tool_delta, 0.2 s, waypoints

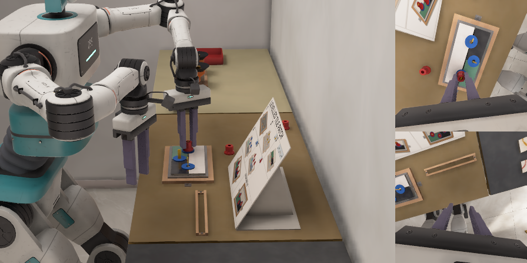R -153 711 1433, 0 100 0, -41 0 -91, 51. L -36 776 1769, 0 100 0, -91 1 -42, 21. Base. Camera 822, 0 39 92, 100 1 0

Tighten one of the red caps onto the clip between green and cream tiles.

R500500500 L500500500500500511515 B500500500
